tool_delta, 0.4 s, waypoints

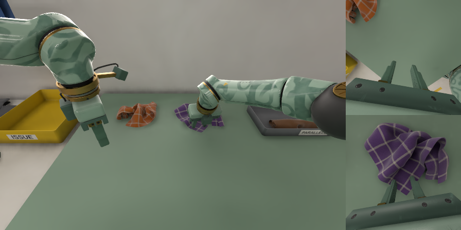R 106 421 516, -6 93 37, 98 -2 18, 36. L -175 272 295, 0 100 9, 51 8 -85, 40. Base. Head 0 36. Camera 1298, 0 59 81, 100 0 0

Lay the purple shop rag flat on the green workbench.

R500500501499500500490 L500499500500500498500 B500500500
